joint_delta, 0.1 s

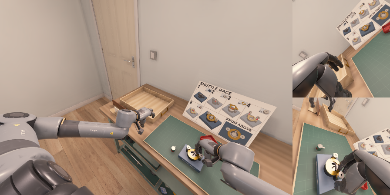R joints 52 59 -76 120 35 -50 52, 518 -53 874, -1 -1 -100, 82 58 -2, 31, tips 16 23 123, 26 70 124, 6 70 125, -13 40 66. L joints 10 84 -42 125 2 -36 74, 549 280 926, 34 4 -94, -92 21 -33, 69, tips 16 -4 124, 27 -89 125, 6 -89 125, -13 -40 67. Torso joints 669. Camera 126 44 1441, 71 41 -57, 50 -87 0

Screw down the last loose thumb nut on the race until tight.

R559529465479668612269499t500500500i500500500m500500500r500500501 L500500500499500500500501t500500500i500500500m500500500r500500500
